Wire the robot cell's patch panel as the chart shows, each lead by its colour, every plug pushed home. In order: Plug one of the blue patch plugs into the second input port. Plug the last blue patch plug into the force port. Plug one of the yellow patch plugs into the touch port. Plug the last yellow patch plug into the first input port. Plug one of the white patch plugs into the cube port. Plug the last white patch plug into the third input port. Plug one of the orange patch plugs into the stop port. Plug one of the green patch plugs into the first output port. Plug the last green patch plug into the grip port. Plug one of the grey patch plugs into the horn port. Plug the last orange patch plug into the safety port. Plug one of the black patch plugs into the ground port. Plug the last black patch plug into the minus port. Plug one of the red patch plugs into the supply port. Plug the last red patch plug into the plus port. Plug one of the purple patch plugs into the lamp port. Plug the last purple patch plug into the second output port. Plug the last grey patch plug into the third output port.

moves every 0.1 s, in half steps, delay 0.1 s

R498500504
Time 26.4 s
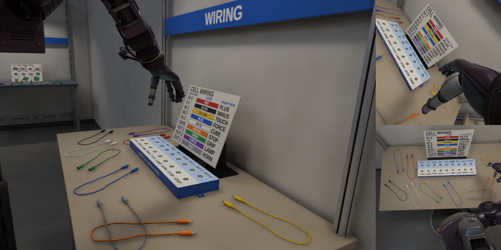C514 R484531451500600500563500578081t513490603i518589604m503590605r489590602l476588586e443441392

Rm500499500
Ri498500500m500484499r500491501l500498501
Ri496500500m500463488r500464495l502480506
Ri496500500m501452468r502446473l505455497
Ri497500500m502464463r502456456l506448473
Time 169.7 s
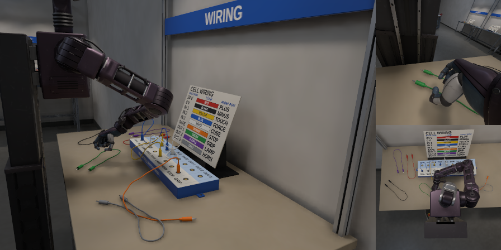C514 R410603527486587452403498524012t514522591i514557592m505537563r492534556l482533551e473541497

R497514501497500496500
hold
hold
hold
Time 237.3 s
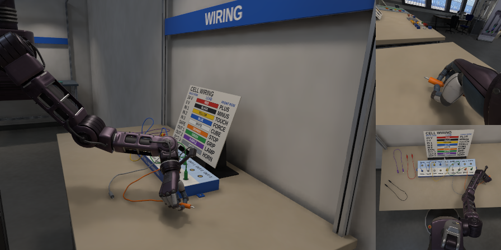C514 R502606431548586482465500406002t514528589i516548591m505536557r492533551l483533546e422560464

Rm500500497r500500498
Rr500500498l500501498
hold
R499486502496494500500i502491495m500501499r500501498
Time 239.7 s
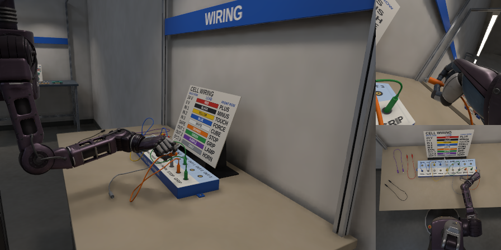C514 R489579469576562481558422476002t514528590i516547592m506538552r492536547l482535542e391575438

R454466571461472498500
R456466572461472498500i504483488
R459466574460470496500
R466468573460470496500e513496487
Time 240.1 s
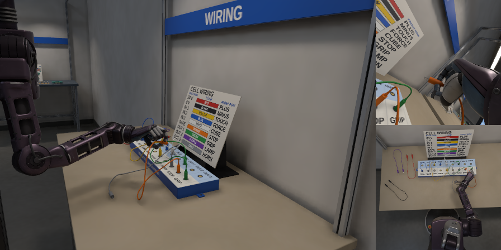C514 R481572482580556480559419508002t514528590i515547592m506538552r492536547l482535542e389575437

R473470573461468494500
R483472574462466495500
R495476573462464495500
R508482571462464497500
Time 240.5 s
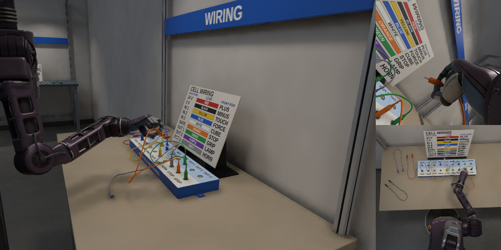C514 R478567496586549485550423540002t514528590i515547592m506538552r492536547l482535542e394574435

R517490569461464498500
R526498564462464501500
R533506561462466501500
R537514556461466503500
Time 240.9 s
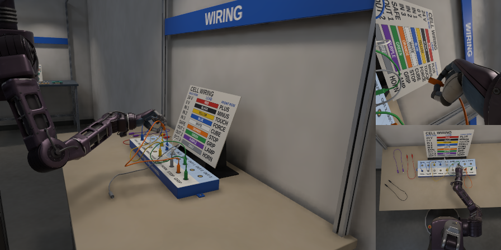C514 R482566509589545492538437568002t514528590i515547592m506538552r492536547l482535542e406570435

R538524554458466504500
R538534550458468504500
R538544545457470506500
R536554540457472506500
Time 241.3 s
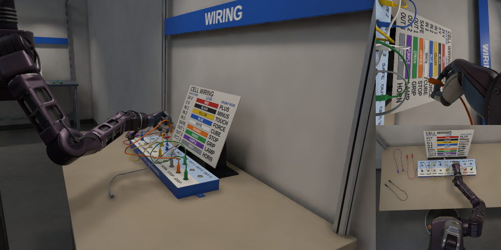C514 R489572519589545498522460589002t514528590i515547592m506538552r492536547l482535542e419562436

R533564536455474505500
R527572531458478504500
R521570526462482504500
R512564521468486502500t503519489i504482487
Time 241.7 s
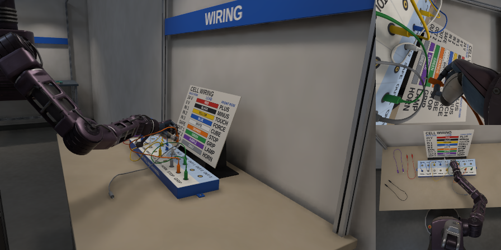C514 R495585525589546499509487599002t514529590i515547592m506538552r492536547l482535542e428556442

R505554516475490501500e520484528
R502540510481494502500e514488520
R500520504
Rt503517491i504483489
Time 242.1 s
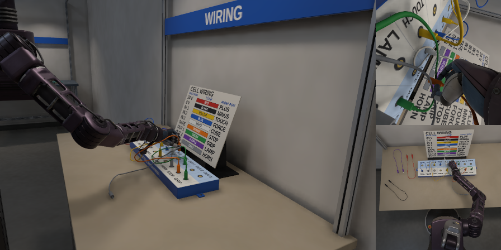C514 R496593527588547496504500600002t514529590i516547592m506538552r492536547l482535542e431554446

Rt502513494i503487492r500500499
Rt501509496i502491495
Ri502490495
hold
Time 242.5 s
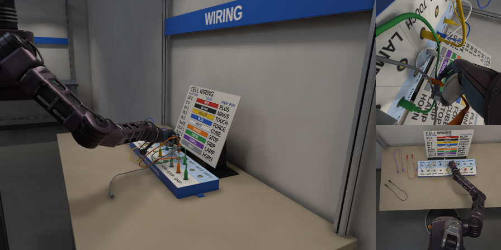C514 R496593527588547497504500600002t514528590i517548592m506538552r492536546l482535542e431554446

hold
hold
hold
hold
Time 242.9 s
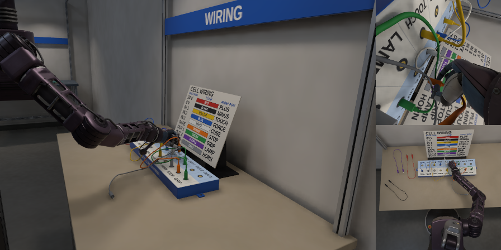C514 R496593527588547497504500600003t514528590i516548593m506538552r492536546l482535542e431554446

hold
hold
hold
hold
